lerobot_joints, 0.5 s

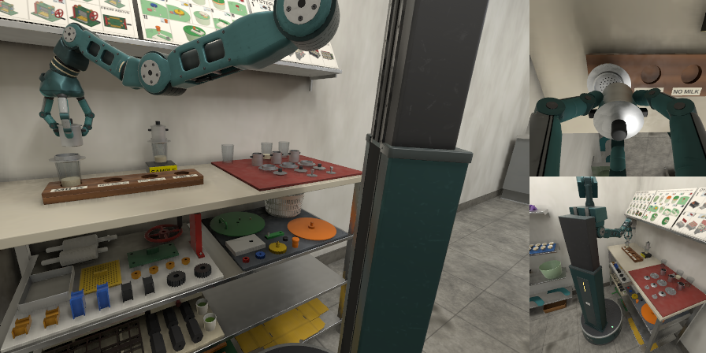R joints 7 67 49 14 -79 161, 721 -52 183, -1 0 -100, -97 -25 1, 44, tips 0 -30 152, 26 15 152, -27 16 152. Torso joints 636. Base. Camera 34 527 266, 21 -94 -26, -97 -22 3
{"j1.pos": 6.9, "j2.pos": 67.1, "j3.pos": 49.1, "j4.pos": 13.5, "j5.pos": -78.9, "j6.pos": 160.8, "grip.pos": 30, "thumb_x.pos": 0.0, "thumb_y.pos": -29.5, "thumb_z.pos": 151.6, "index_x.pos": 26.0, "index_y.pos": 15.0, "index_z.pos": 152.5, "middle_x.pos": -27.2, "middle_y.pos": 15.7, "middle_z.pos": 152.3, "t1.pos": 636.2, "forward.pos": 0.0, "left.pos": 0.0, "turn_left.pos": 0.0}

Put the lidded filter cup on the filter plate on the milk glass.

{"j1.pos": 5.5, "j2.pos": 69.3, "j3.pos": 42.3, "j4.pos": 13.0, "j5.pos": -73.6, "j6.pos": 160.9, "grip.pos": 20, "thumb_x.pos": 0.0, "thumb_y.pos": -19.8, "thumb_z.pos": 148.0, "index_x.pos": 10.8, "index_y.pos": 6.5, "index_z.pos": 146.8, "middle_x.pos": -12.2, "middle_y.pos": 8.7, "middle_z.pos": 147.3, "t1.pos": 636.3, "forward.pos": 0.0, "left.pos": 0.0, "turn_left.pos": 0.0}
